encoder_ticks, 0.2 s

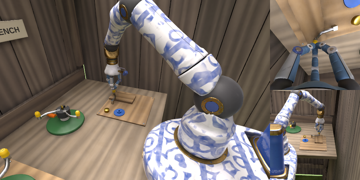R joints 22 50 -25 83 24 52 -94, 491 -330 73, 0 0 -100, 76 65 0, 0, tips 0 -7 148, 8 4 148, -6 4 148. Torso joints 594. Base. Camera 189 354 506, 21 -83 -52, -97 -26 3
2293,2615,1766,2993,2319,2642,980,0,0,-7,148,8,4,148,-6,4,148,594,0,0,2048

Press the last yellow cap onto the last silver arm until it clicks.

2296,2627,1771,2992,2321,2633,979,0,0,0,144,-1,-1,143,4,-2,142,593,0,0,2048
